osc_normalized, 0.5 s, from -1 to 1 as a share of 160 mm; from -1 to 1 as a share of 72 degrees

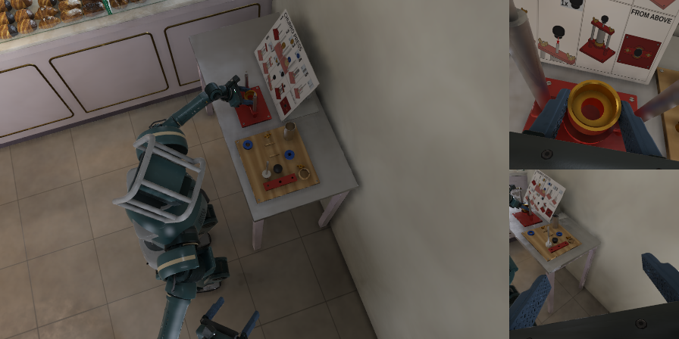R 176 -397 545, 69 60 -40, 72 -55 43, 110. L 454 523 94, 79 6 -61, 6 -100 -2, 57. Base. Camera 193 -478 1819, 10 35 -93, 97 -26 1

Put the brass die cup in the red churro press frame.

[0.000, 0.000, 0.000, 0.000, 0.000, 0.000, -1.00, 0.001, 0.001, -0.088, 0.000, 0.000, 0.000, 0.13, 0.000, 0.000, 0.000]
